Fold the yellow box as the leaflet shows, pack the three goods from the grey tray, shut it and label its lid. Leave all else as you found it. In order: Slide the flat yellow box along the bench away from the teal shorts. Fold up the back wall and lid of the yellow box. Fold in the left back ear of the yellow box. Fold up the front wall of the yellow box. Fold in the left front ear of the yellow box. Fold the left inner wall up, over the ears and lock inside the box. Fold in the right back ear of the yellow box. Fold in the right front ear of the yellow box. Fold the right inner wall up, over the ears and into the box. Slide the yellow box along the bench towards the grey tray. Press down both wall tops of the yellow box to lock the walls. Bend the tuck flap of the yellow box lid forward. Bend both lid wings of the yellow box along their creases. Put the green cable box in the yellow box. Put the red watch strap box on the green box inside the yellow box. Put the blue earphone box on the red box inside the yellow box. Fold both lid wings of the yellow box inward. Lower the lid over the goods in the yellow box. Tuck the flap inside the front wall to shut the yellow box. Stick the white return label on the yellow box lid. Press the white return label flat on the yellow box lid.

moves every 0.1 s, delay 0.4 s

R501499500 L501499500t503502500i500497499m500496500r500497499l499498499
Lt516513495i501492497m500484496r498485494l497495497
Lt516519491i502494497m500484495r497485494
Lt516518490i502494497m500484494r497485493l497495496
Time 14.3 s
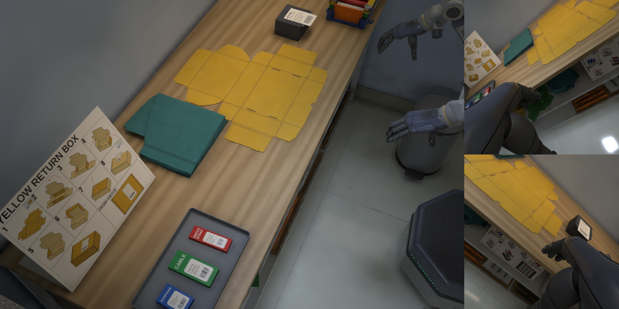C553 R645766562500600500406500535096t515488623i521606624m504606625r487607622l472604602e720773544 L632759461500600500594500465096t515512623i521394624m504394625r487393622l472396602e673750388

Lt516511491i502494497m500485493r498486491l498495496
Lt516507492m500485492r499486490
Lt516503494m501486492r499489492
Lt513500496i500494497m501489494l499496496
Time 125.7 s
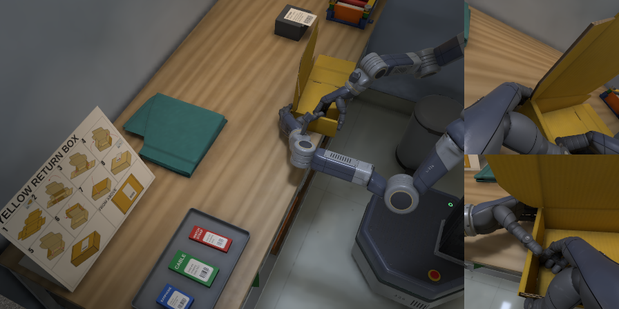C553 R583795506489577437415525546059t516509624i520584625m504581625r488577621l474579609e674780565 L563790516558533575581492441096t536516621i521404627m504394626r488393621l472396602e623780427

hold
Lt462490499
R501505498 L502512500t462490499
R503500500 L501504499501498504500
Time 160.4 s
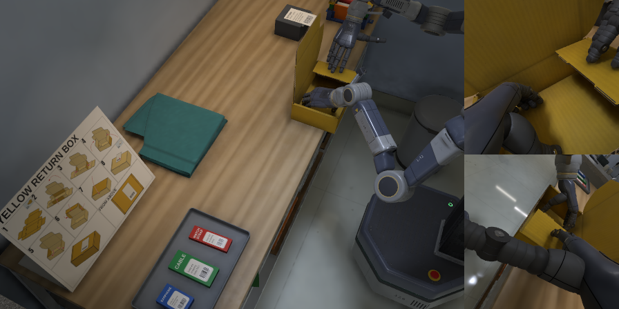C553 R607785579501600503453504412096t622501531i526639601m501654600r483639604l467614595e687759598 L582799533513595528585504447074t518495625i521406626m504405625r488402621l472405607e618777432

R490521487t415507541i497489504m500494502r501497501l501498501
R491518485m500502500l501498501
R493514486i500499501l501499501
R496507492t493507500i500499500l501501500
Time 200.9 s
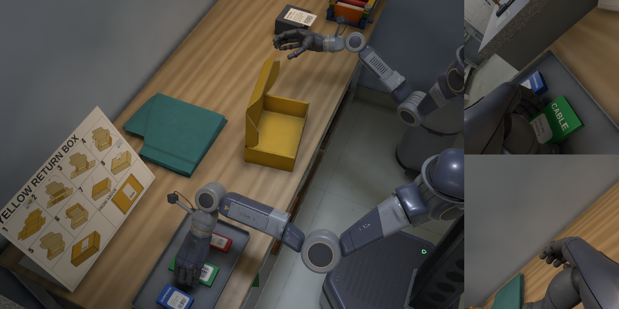C553 R546756558413518453453500588075t515502625i521592626m504591625r488592622l473590609e656785515 L473799381499600497545503589054t516492624i521423625m504423625r487424622l472410609e556754371

L506484506i500509499
L509475513
L514472520
L520473527500502500500e497496502
L525477533500505500500e499499502
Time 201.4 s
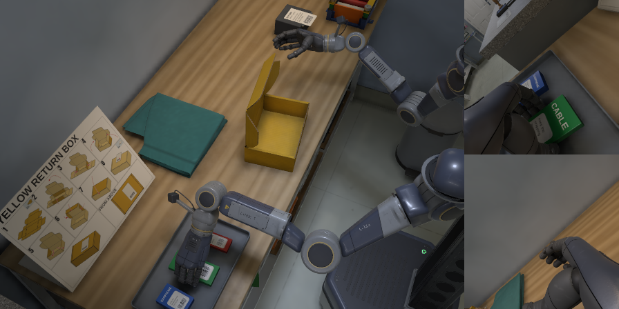C553 R546756558413518453453500588075t515502625i521592626m504591625r488592622l473590609e656785515 L473798382499600497545503589052t516491625i521423626m504424625r487424621l472410609e556754371

L529482536500508500500e501504503
L532487538500512499500e503508503
L534491538500515499500e504509503
L536495538500517499500e506510503
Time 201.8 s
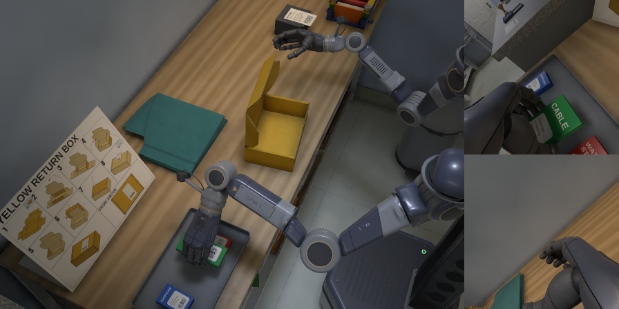C553 R546756558413518453453500588075t515502625i521592626m504591625r488592622l473590609e656785515 L480786392498600497547504588052t516491625i521423626m504424625r487424621l472410609e556752371

L536497538500518500500e505510504
L536497538500519500500e504508505
L536497538500519499500e502506508
L536497539501518499500e501505511
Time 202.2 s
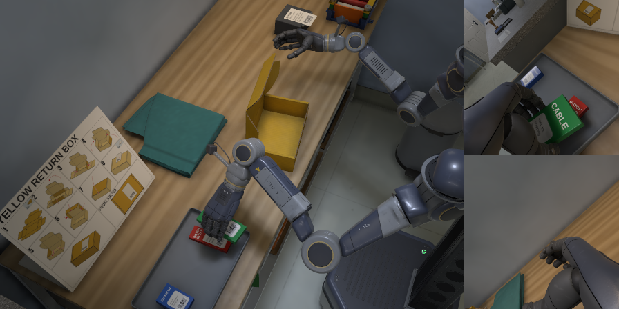C553 R546756559413518453453500588075t515502625i521592626m504591625r488592622l473590609e656786515 L494781409498600497564504577052t516491625i521423626m504424625r487424621l472410609e557756372

L536497539501518499500e500504513
L536497538500519500500e498501514
L535497538500519500500e497499515
L535497538500518499500e496498518
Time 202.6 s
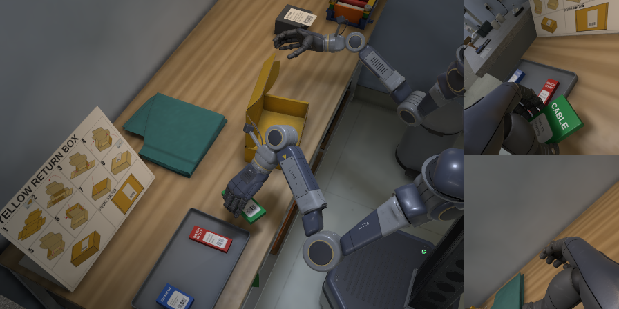C553 R546756559413518453453500588075t515502625i521592626m504591625r488592622l473590609e656785515 L510780426497600498583504556052t516491625i521423626m504424625r487424621l472410609e559759374

L535497538500518499500e496498520
L536497538500519500500e497498522
L533497539501518500500e498497524
L527498540501516500500e498495526
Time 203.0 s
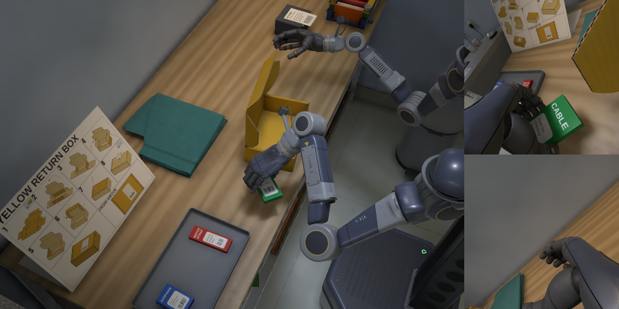C553 R546756559413518453453500588075t515502625i521592626m504591625r488592622l473590609e656785515 L525779443497600499595504530052t516491625i521423626m504424625r487424621l472410609e559760380

L520499542500515500500e498493529
L513499546500514500500e498491531
L505500548501511499500e499489532
L499500549501510500500e500487532
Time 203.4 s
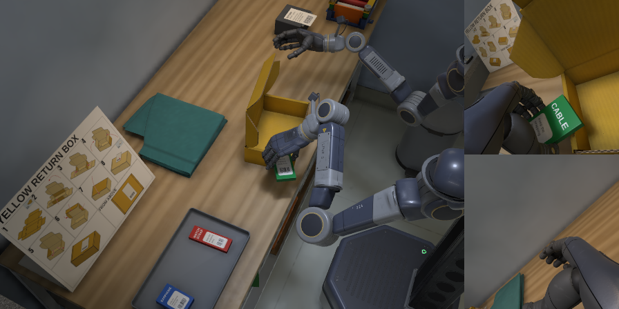C553 R546756559413518453453500588075t515502625i521592626m504591625r488592622l473590609e656785515 L539778459496600499600504506052t516491625i521423626m504424625r487424621l472410609e557759390

L495500551501509500500e502486533
L494501551501509500500e504485533
L495501539501507500500
L497499517
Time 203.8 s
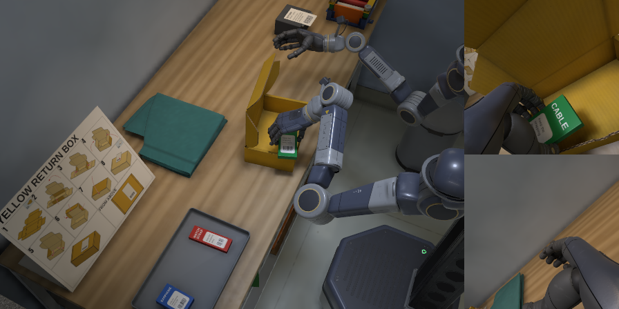C553 R546756559413518453453500588075t515502625i521592626m504591625r488592622l473590609e656785515 L545778482497600500599503483052t516491625i521423626m504424625r487424621l472410609e556755403

hold
hold
Lr501501500
hold
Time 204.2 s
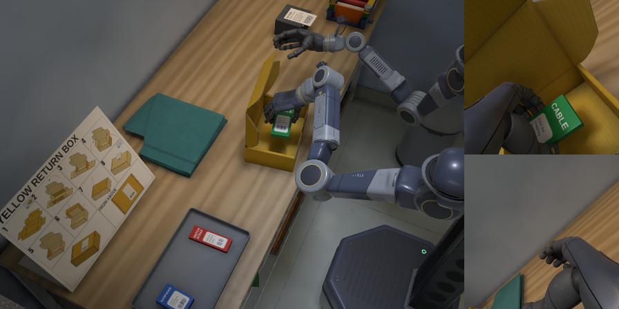C553 R546756559413518453453500588075t515502625i521592626m504591625r488592622l473590609e656785515 L543779500497600500596503472052t516491625i521423626m504424625r487424621l472410609e558749417

hold
R501499499
hold
hold
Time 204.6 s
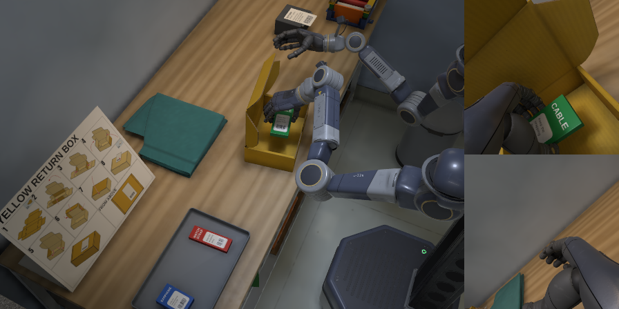C553 R546756559413518453453500588075t515502625i521592626m504591625r488592622l473590609e656785515 L542778501497600501596503472052t516491625i521423626m504424625r488424621l472410609e558749418

L499516499
L498534500500501500500
L498539500
L499536500
L500527500e504509497
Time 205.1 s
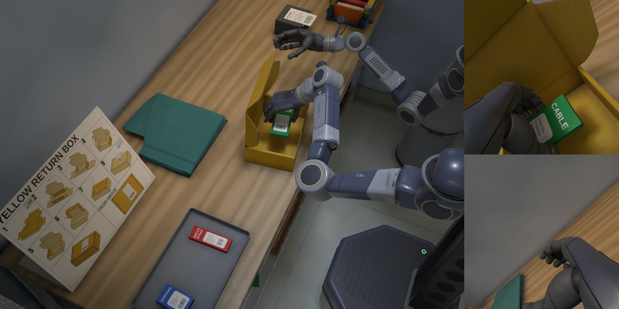C553 R546756559413518453453500588075t515502625i521592626m504591625r488592622l473590609e656785515 L542779501497600501596503472052t516491625i521423626m504424625r488424621l472410609e558749418

L500517499
L500508499
hold
hold
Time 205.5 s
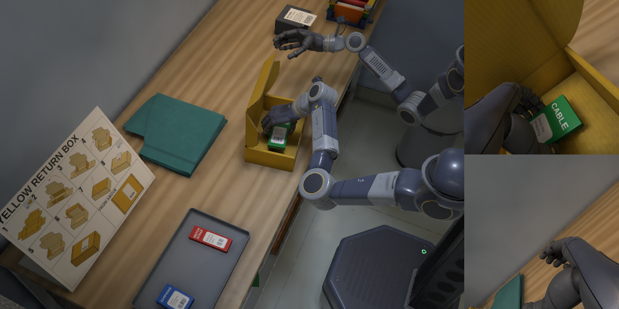C553 R546756559413518453453500588075t515502625i521592626m504591625r488592622l473590609e656785515 L542796502497600501596503471052t516491625i521423626m504424625r488424621l472410609e561756416

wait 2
Lt500488499i499507499m500503500r500501500
Lt500496500i500502500m500501500
Lt500501500i500499500m500499500r500499500l500499500
Lt500502500i500498500m500498500r500498500l500498499
Lt500503500i500497500m500496500r500496500l500496499
